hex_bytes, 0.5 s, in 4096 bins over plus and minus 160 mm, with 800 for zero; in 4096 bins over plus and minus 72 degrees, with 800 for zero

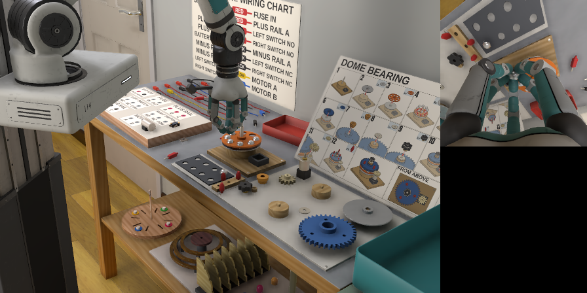R 20 572 1358, 0 100 0, 69 0 72, 15, tips 0 -16 146, 16 -5 146, 9 13 146, -9 12 146, -14 -5 146. Base. Camera 682, 0 42 91, 100 0 0

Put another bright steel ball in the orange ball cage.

9AACCD6F18057FC80EFF1800800800800800800800800800800800800800800800800800800
